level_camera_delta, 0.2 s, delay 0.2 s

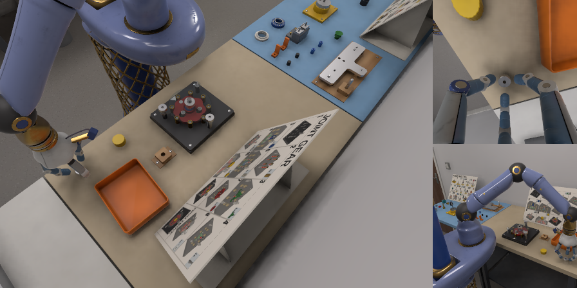R -359 633 264, 0 100 1, -7 1 -100, 38, tips 0 -27 146, 23 14 147, -23 13 147. Base. Camera 1517, 3 88 47, 100 -3 0

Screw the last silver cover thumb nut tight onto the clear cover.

R500517501500500500499t500500500i501500500m499501500 B500500500
